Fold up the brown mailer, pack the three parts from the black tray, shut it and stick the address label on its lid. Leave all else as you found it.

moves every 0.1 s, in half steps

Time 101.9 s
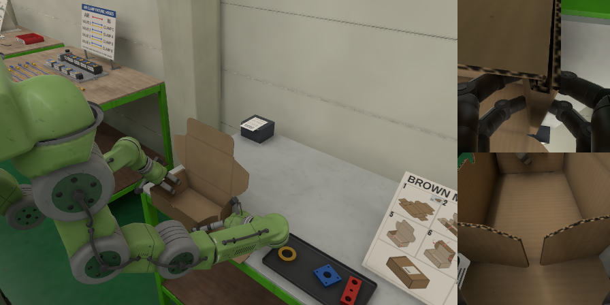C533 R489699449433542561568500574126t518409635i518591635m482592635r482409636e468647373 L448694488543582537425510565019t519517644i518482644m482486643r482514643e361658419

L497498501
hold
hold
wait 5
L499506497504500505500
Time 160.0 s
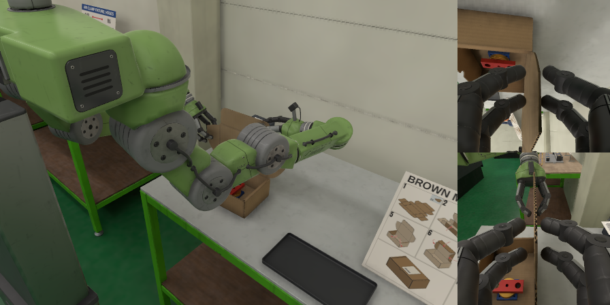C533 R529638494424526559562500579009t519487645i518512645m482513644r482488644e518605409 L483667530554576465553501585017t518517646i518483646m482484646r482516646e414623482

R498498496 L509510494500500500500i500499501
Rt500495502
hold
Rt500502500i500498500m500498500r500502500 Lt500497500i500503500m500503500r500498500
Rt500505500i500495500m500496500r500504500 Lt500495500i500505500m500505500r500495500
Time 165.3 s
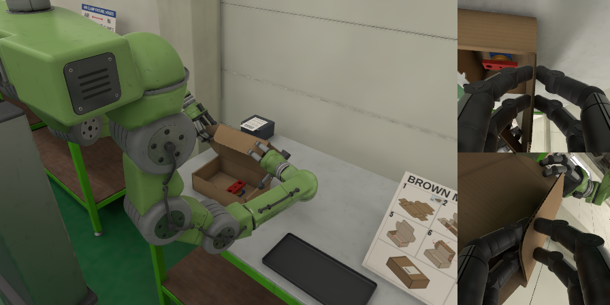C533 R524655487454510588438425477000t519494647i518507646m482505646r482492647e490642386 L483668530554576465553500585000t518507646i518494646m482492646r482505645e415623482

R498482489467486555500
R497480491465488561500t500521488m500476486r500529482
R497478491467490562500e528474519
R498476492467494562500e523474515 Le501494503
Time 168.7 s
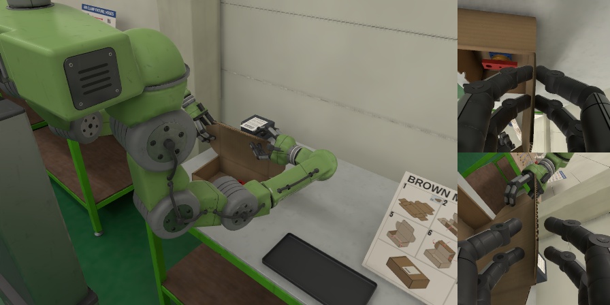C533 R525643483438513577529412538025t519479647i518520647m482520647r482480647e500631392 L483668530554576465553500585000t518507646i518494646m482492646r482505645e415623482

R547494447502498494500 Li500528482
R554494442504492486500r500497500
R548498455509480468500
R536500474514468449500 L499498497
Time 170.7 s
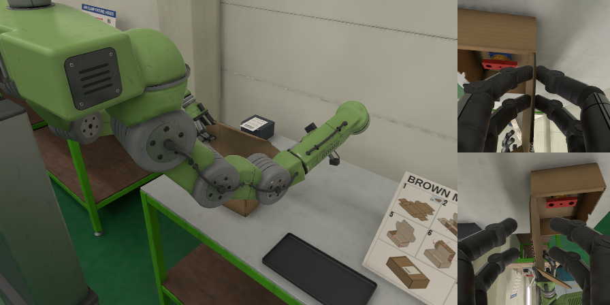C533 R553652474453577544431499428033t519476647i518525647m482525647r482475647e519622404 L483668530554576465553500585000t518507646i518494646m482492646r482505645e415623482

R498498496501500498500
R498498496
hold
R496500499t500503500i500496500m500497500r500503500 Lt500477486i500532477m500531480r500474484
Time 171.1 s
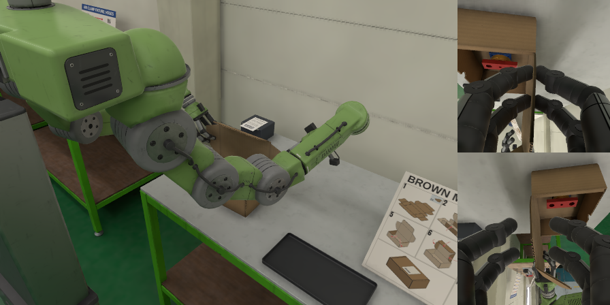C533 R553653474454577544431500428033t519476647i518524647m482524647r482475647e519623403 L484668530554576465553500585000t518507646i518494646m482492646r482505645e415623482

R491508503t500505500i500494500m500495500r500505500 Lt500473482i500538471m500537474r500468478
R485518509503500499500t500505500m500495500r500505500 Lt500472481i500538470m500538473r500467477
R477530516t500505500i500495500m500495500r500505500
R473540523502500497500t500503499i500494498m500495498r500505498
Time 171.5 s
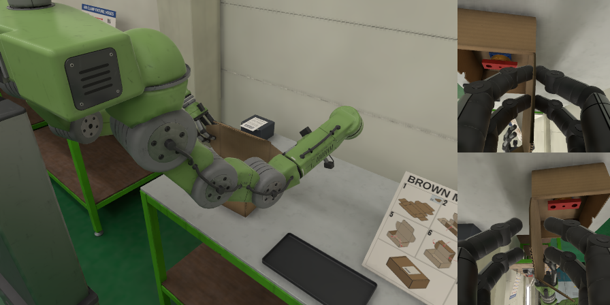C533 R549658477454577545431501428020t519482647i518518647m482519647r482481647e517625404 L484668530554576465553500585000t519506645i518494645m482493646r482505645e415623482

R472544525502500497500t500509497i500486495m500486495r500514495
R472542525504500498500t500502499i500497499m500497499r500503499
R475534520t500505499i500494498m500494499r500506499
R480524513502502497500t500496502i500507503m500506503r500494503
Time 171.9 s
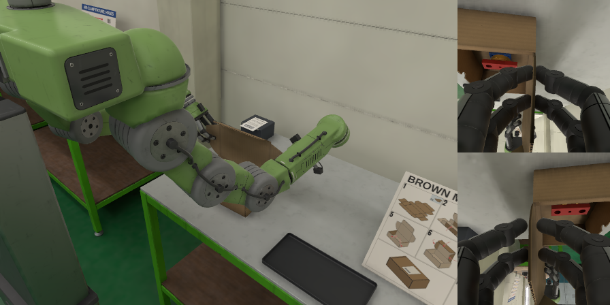C533 R544667482455577546431503428008t519487645i518511644m482512644r482488644e513629405 L484668530554576465553500585000t519506645i518494645m482493646r482505645e415623482

R490512505i500506502
hold
hold
Rt500503500i500498500m500498500r500502500
Rt500505500i500495500m500495500r500505500
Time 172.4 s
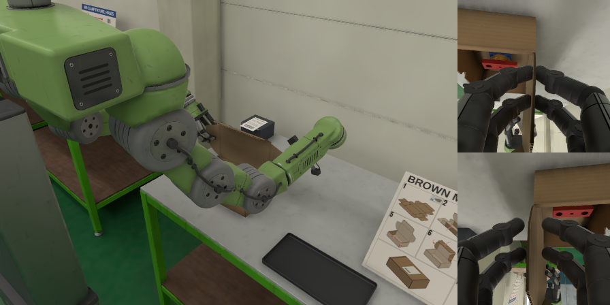C533 R543668483456577547430504428017t519484647i518516646m482516647r482483646e511630405 L483668530554576465553500585000t519506645i518494645m482493646r482505645e415623482

hold
Rt500505500i500495500m500495500r500505500
Rt500505500i500495500m500495500r500505500
Rt500505500i500495500m500495500r500505500
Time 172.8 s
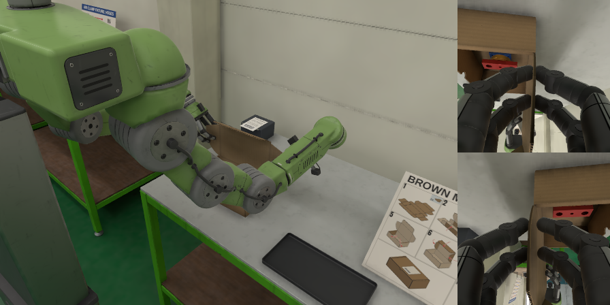C533 R544668483456577547430504428006t519489647i518511646m482511647r482489647e511630405 L484668530554576465553500585000t519506645i518494645m482493646r482505645e415623482

Rt500499500i500495500m500495500r500505500
Ri500495500m500495500r500505500
Rt500507497i500492496m500491496r500508496
Rt500520491i500477486m500476486r500524486
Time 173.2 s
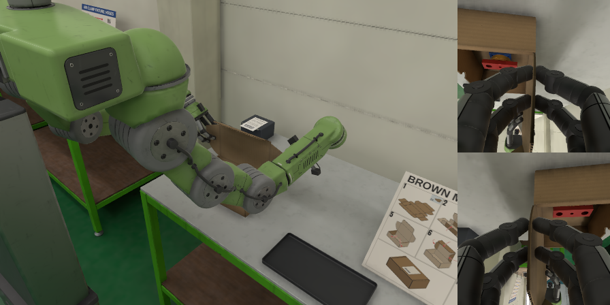C533 R544668483456577547430504428001t519490647i518506647m482507647r482492647e511630405 L483668530554576465553500585000t519506645i518494645m482493646r482505645e415623482

Rt500529483i500466474m500464473r500537473
Rt500529482i500463472m500462471r500539471
Rr500538472
Rt500527483
hold
R499498497502500501500
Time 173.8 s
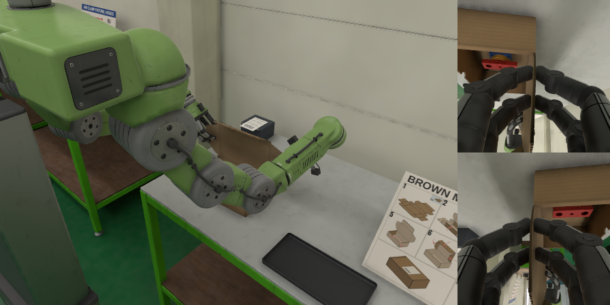C533 R543668483456577547431504428000t519493646i518505645m482506646r482494646e511631405 L484668530554576465553500585000t519506645i518494645m482493646r482505645e415623482

hold
hold
R490498489502518501500 L494498491505486496500
R481498481503538499500 L489500483509472494500
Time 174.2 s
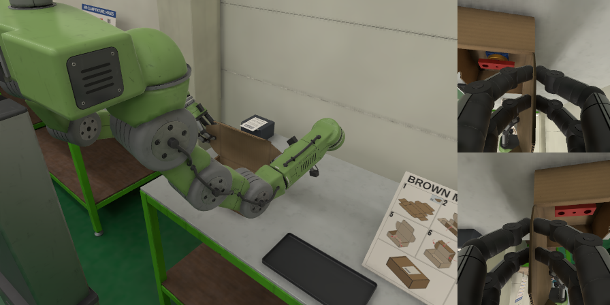C533 R543668482460576551424504435000t519493646i518505645m482506646r482494646e510633403 L483668529558576471547498588000t519506645i518494645m482493646r482505645e413625479

R475500479504546501500 L486500477507462493500
R476500482506548502500 L489498473503454495500
R477500487506548502500 L493500474501450496500
R479502491506546502500 L496502476501450496500
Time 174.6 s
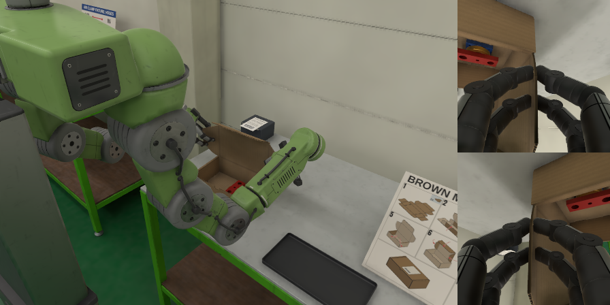C533 R539668479479575563408506461000t519493646i518505645m482506646r482494646e496644392 L481668525566575491520494598000t519506645i518494645m482493646r482505645e406636463

R477502495506546502500 L499504476501452496500
R477502495506548502500 L502502475500452493500e475534429
R474502495508548503500 L503502473500452493500e475530431
R475502498508548503500 L503502473499452494500e477522437
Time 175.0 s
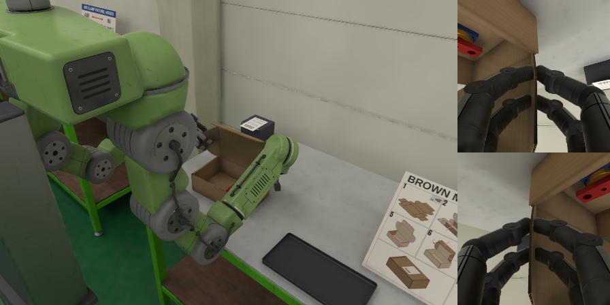C533 R535669478505572569400506500000t519493646i518505645m482506646r482494646e483650384 L481669521567572519479494598000t519506645i518494645m482493646r482505645e400643448

R476502501508546503500 L506502476499452494500e478514443
R476502504508546503500e474506481 L510502478500450493500e481512452
R475502505508548503500e463504473 L511502476500450493500
R475502505508548503500e468502476 L513502477499452494500
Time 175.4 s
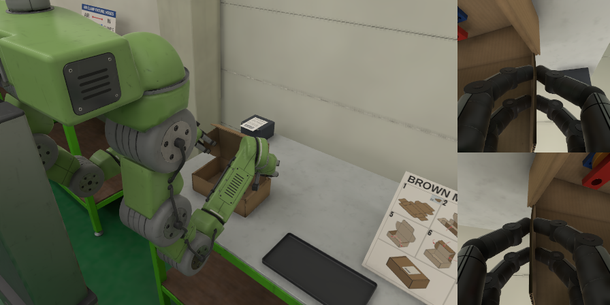C533 R531669478528570566406504535000t519493646i518505645m482506646r482494646e474653378 L482669517558570542445496583000t519506645i518494645m482493646r482505645e395645437

R477502506508546503500e478500486 L514502478499452494500
R477502509508546503500e484502495 L514502478500452493500
R478502512508546503500t500528482i500464474r500537473e490502505 L516500482500452493500
R479504510509542501500e492502509 L515502484500456493500
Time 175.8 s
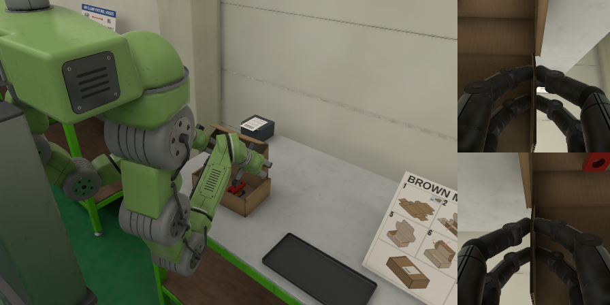C533 R527669480548568556424500565000t519493646i518505645m482506646r482494646e471653377 L485669514543567560419500559000t519506645i518494645m482493646r482505645e395645434

R484508502515526495500 L508504484508472488500
R488512492520508487500 L496510483517492485500
R487514487523498484500 L489514483520502484500
R488516485523496484500 L488514485521504485500
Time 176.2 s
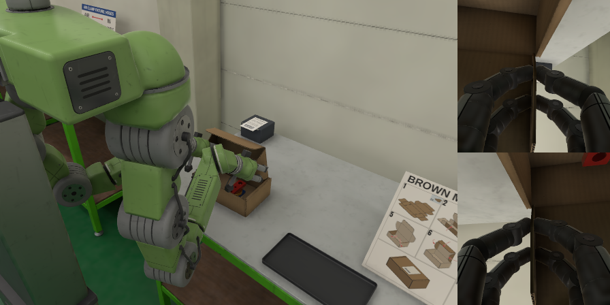C533 R525671479557556561428497570000t519493646i518505645m482506646r482494646e467654370 L484671511546555570415503553000t519506645i518494645m482493646r482505645e390647430

R490518486521496483500 L492516487523504484500
R492520487522496481500 L493518488523502484500
R492522490522498481500 L493520488521502485500
R492522490521498483500 L492520490521504485500
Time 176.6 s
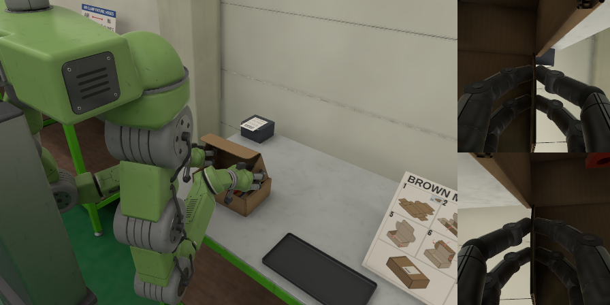C533 R524675476562539568427497568000t519493646i518505645m482506646r482494646e464654360 L482675510552538576417504555000t519506645i518494645m482493646r482505645e383649426

R492520490521496483500 L492520490521504485500
R492520490521496483500 L492518490521502485500
R494514494515498488500 L495512492513502492500
R497506498
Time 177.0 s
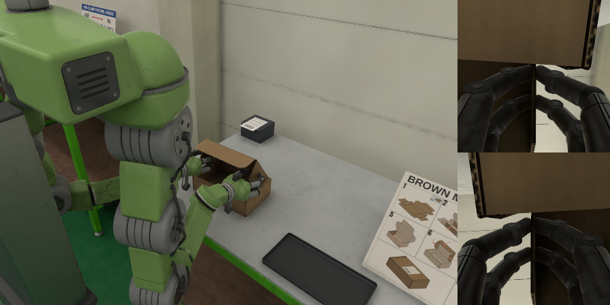C533 R523677475564525573425496566000t519493646i518505645m482506646r482494646e463654355 L481678508556525579418504557000t519506645i518494645m482493646r482506645e379651424

Li500538470m500536475r500466477
hold
Rt500521488i500472483m500470481r500529482
Rt500508496i500489495m500489495r500511495
Rt500499500i500500501m500501500r500499500 L501498498500500500500
Rt500499500i500501500m500501500
Rt500499500i500502500m500502500r500499500
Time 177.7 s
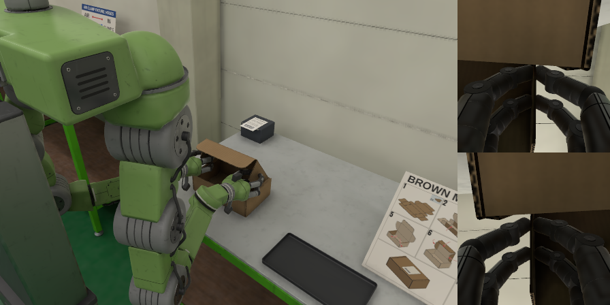C533 R523677475564524573425496566001t519491646i518507646m482508646r482491647e463654355 L481678508556524579418504557000t519506645i518494645m482493646r482505645e378651424

Rt500499499i500502499m500502499r500499499
Rt500495500i500507500m500507500r500495500
Rt500493500i500507500m500507500r500493499
Rt500493500i500506501r500493500
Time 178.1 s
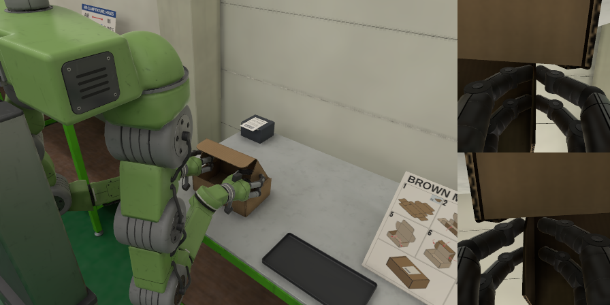C533 R523678475564524573425496566011t519485646i518512646m482513646r482487646e463654355 L481677508556525579418504557000t519506645i518494645m482493646r482505645e378651424

Rt500495500i500504501r500497500
Rt500499500
Rt500502500m500501500
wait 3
Rt500501500
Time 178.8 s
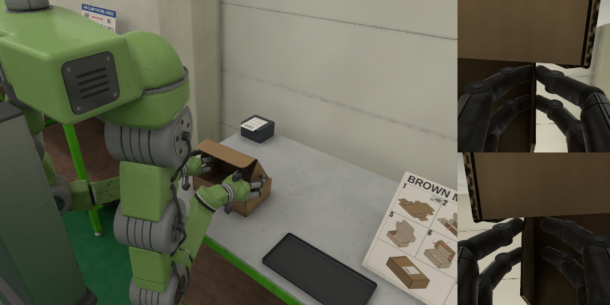C533 R523678475564524573425496566016t519483646i518516647m482516646r482484646e463654355 L481677508556525579418504557000t519506645i518494645m482493646r482505645e379651424

hold
R500500500
Rt500502500
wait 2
R492494487t500501500
R481488474
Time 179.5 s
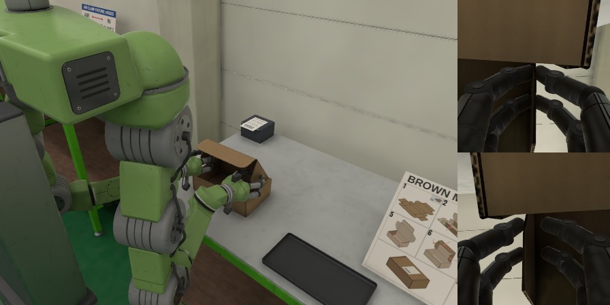C533 R522677474564524573425496566015t519484647i518516647m482516646r482484646e463654354 L481677508556525579418504557000t519506645i518494645m482493646r482505645e379651424

R471482460
R468478450
R466476447
R471476445497500501500
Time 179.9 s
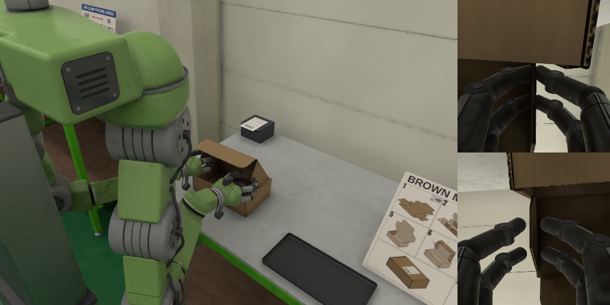C533 R515673463563525573425496566015t519485647i518516647m482516646r482484646e462651343 L481677508556525579418504557000t519506645i518494645m482493646r482505645e379651424

R500478441486500503500
R536478437472500503500t500497500i500503500m500503500r500498500
R559472443463498502500t500491500i500509500m500508500r500492500
R566468454457496503500t500486500i500514500m500514500r500487500
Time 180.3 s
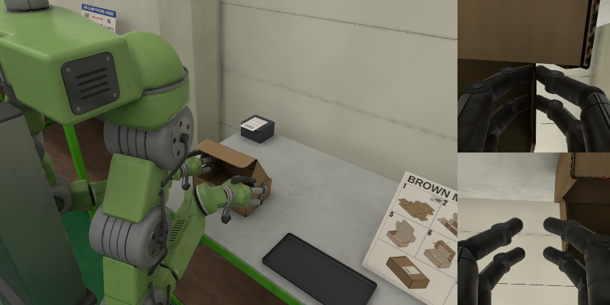C533 R523668450562542566424509565025t519479647i518520647m482520646r482480646e455648337 L481677508556525579418504557000t519506645i518494645m482493646r482505645e379651424

R553460477450486503500t500483500i500517500m500517500r500483500
R533450500447476501500t500482500i500518500m500519500r500481500
R522442517444470502500e557522614
R518440524442468501500i500508500e581514632
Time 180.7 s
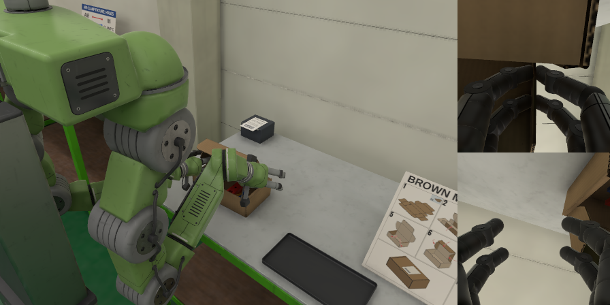C533 R530657450550566555414529543062t519460647i518539647m482539646r482461646e458651355 L481677508556525579418504557000t519506645i518494645m482493646r482505645e379651424

R513438528442468501500
R505442532442468501500
R495446537448462502500
R485450545457454508500
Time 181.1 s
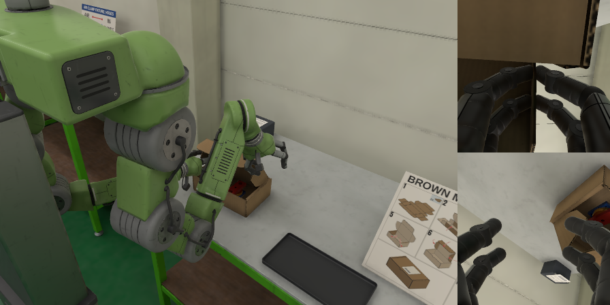C533 R530648456539583539408539509066t519459647i518541647m482541646r482459646e475646382 L481677508556525579418504557000t519506645i518494645m482493646r482505645e378651424

R479456551460448510500
R472460554463448509500e532406571 Le500502500
R468464553463448509500
R463470553465448510500t500499500i500502500m500501500r500499500
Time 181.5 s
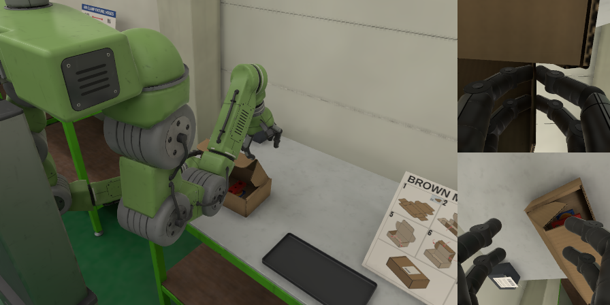C533 R525639467520595524411528463066t519459647i518541647m482541646r482459646e483628399 L481677508556525579418504557000t519506645i518494645m482493646r482505645e378651424

R462486554466456516500
R460502555466468523500
R455514554467474529500
R451524557466476530500
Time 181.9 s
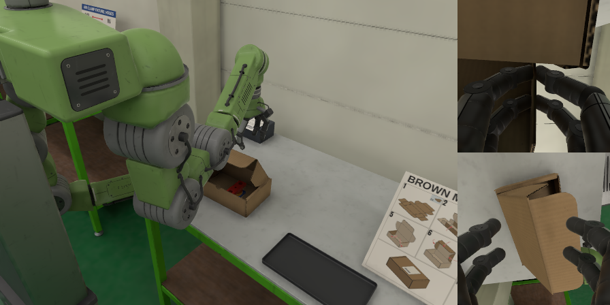C533 R516639478500600502423501436068t519458647i518542647m482542646r482458646e487605412 L481677508556525579418504557000t519506645i518494645m482493646r482505645e378651424

R450530558465476532500
R453532550469478530500
R457532541472480525500
R463534531477484521500
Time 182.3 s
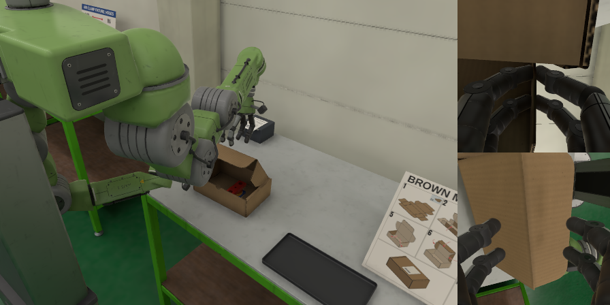C533 R504646490479594472441465428068t519458647i518542647m482542646r482458646e491591432 L481677508556525579418504557000t518506645i518494645m482493646r482505645e378651424

R472538513490492512500
R482542495
R487544484
R488536485
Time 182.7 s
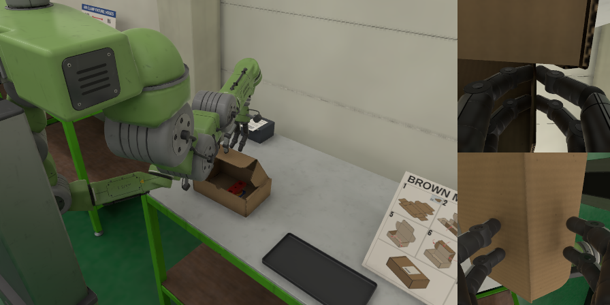C533 R501654490476592469444461427068t519458647i518542647m482542646r482458646e490594436 L481677508556525579418504557000t518506645i518494645m482493646r482505645e378651424

R494522491
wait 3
Lt500481489i500527483m500526485r500476486
Lt500495498i500507497m500507497r500494497
Lt500501500i500499500m500499500r500501500
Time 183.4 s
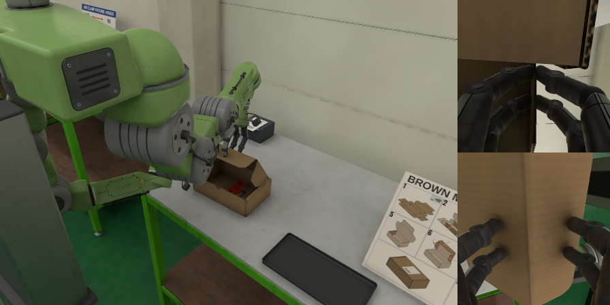C533 R500657489476592469443461427068t519458647i518542647m482542646r482458646e490597435 L481677508556525579418504557000t518507646i518494645m482492646r482506645e378651424

Lt500501500i500499500m500499500r500501500
Lt500501500i500499500m500499500r500501500
Lt500501500i500498500m500498500r500502500
Lt500506500i500493500m500494500r500507500
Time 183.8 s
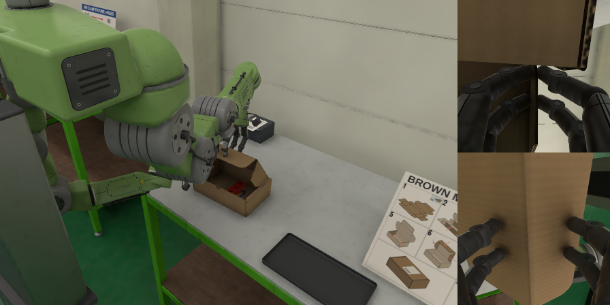C533 R500657489476592469443461427068t519458647i518542647m482542646r482458646e490597435 L481678508556525579418504557002t518510646i518492646m482490647r482508646e378651423

Lt500507499m500494499r500508500
Rm500501500 Lt500507500i500494501m500495500
Lt500503500r500503501
L499498497t500500501
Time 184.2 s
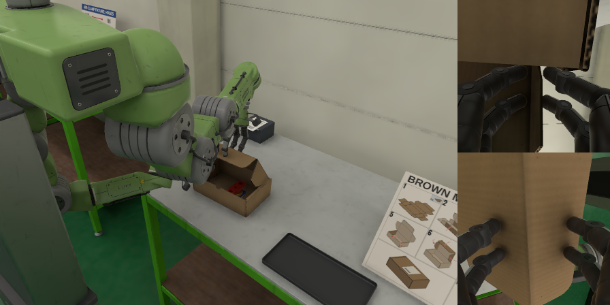C533 R500657489476592469443461427068t519458647i518542647m482542646r482458646e490597435 L481678508556525579418504557016t518517647i518485647m482484646r482516647e378651424

hold
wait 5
R499500494
hold
hold
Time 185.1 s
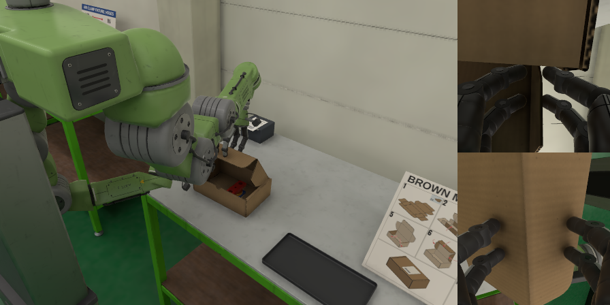C533 R500657489476592469443461427069t519458647i518542647m482542646r482458646e490597435 L481678508556525579418504557016t518516647i518485647m482484646r482516647e378651424

L490494486
L480488475
L472482463
Rr500500501 L465478455
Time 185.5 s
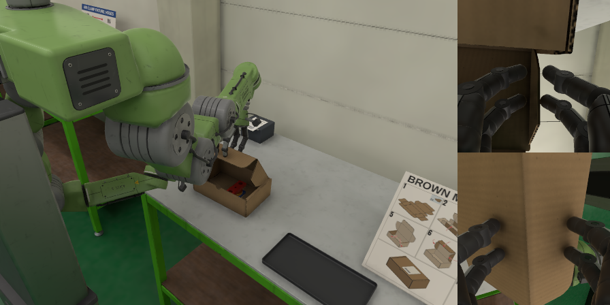C533 R500657489476592469443461427069t519458647i518543647m482542646r482458646e490597435 L478676504556525579418504557016t518516647i518485647m482484646r482516647e373650422

L461478450
L460476455t500502500i500497500m500497500r500503500
Rt499500499 L454478475497502508500t500508500i500491500m500492500r500508500
L445480500495502516500t500510500i500489500m500490500r500511500
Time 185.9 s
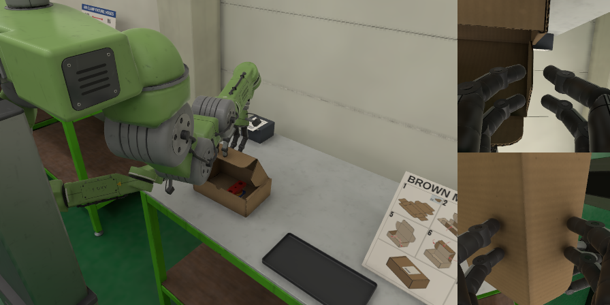C533 R500657489476592469443461427069t518457647i518543647m482542646r482457647e490597435 L468671496556527578418503557021t518519647i518482647m482482646r482518647e362647418

L439484524491500525500
R499500494501500498500t500502500i500498500m500498500 L438486541489500531500r500505500
R495508492511500490500t501506500i500492499m500491500r500508499 L448486540490500527500
R493516488521500483500t501507500i500490499m500490500r500510499e473552449 L460488529492502519500e517496485
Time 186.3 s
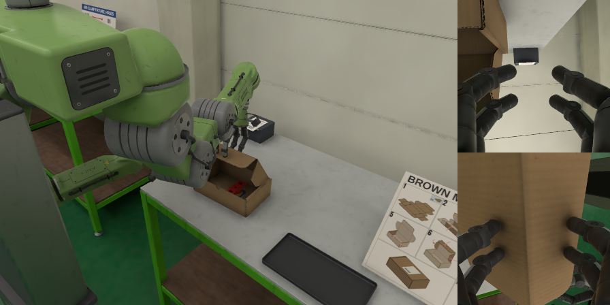C533 R500657489478593471443463427068t518458646i518542647m482542646r482457647e488600432 L457669502550541576419493558037t518526647i518474647m482474647r482526647e363642410

R493518486526500479500t500507500i500490499m500490499r500510499e468558439 L477494514497502512500
R492518487528500480500t500507500i500492500m500491499r500510499e468562439 L492496505499500504500
R492518490528500480500t500507500i500493500m500492499r500509499e471568443 Le502496504
R494518491528500480500t500507499i500493499r500509499e471566443
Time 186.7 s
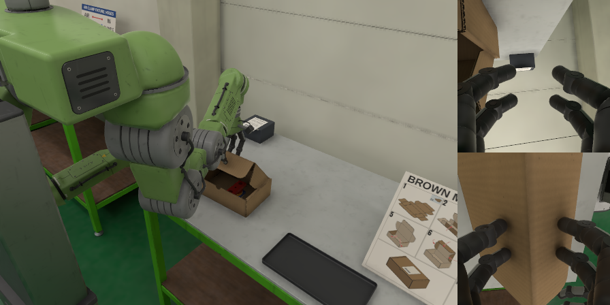C533 R499661487492599490438487422051t518465646i518533646m482533646r482465646e481614419 L453668505548547574420489559037t518526647i518473647m482474647r482527647e365642408

R495520492529500478500t500506499i500494499m500494499e472566444 Le499492502
R495522492527500477500i500495499
R495520492526498479500i500495499r500503500
R497522493525498480500m500496500
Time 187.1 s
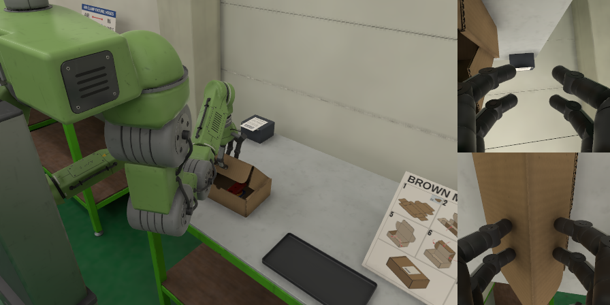C533 R498665486511599513439517422042t518471645i518529645m482529645r482471645e475627407 L453668505548547574420488559037t518526647i518473647m482474647r482527647e365641408

R498520496524500482500
R501518498523500484500
R501516498520500484500m500499500 L501500498
R501514498520500484500
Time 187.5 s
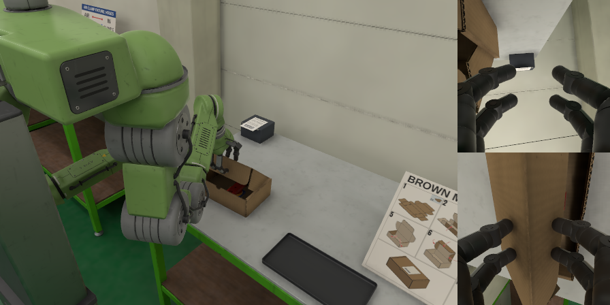C533 R498668486523593528442536427039t518472645i518527645m482527645r482472645e472636397 L453668505548547575420488559037t518526647i518473647m482474647r482527647e365641408

R502514501520500484500
R500514500520500484500
R497520493519500486500
R493530488519500486500
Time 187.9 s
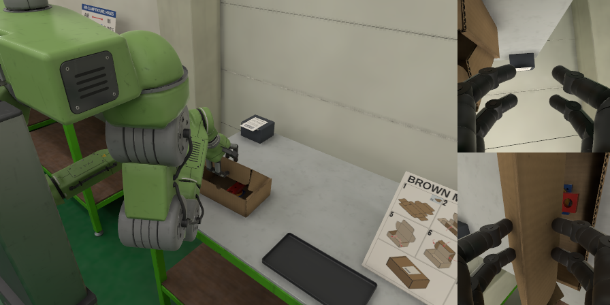C533 R498670486533585541447552433039t518471645i518527645m482527645r482471646e469641388 L453668505548547574420488559037t518526647i518473647m482474647r482527647e365641408

R490532486516498487500i500500501
R490534486512498489500
R490534486
R489532483499500502500m500499500
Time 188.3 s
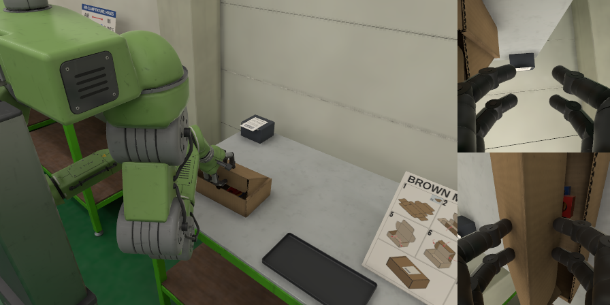C533 R496676483539579548452562438042t518471645i518528646m482528645r482470646e467645379 L453668505548547575420488559037t518526647i518473647m482474647r482527647e365641408

R482520476487500513500t500501500m500499500r500501500
R477508469475500520500t500501500i500499499m500500499r500501500
R481504474472500520500t500499500i500501500m500501500r500500499
R488506485476500518500t500501500i500501500m500501500r500501500
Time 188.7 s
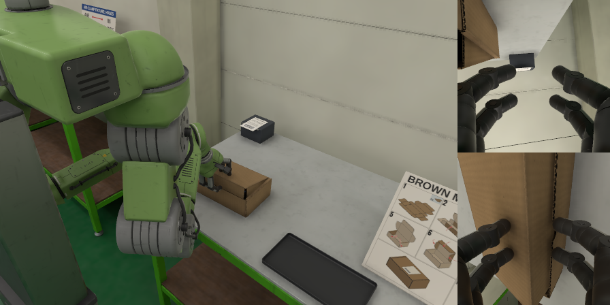C533 R492679478529589536445547430043t518469646i518528645m482528645r482468646e468643381 L453668505548547574420488559037t518526647i518473647m482474647r482527647e365641408

R492508490480500516500t500500499i500502500r500501500
R494512491480500516500t500499500i500503500m500503500r500499500
R494514491481500514500t500493500i500508500m500509501r500495500
R495516492481500514500t500496501i500505501m500505501r500498500
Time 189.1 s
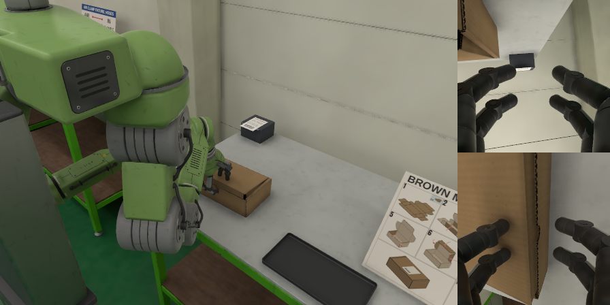C533 R490682476519595523441530425049t518466646i518531646m482531645r482464646e469640387 L453668505548547574420488559037t518526647i518473647m482474647r482527647e365641408

R497520493486500510500t500494501i500508501m500508501r500496500
R498522496491500506500r500497501
R498516496r500497500
R499502497t500503500i500496500m500497500r500502500
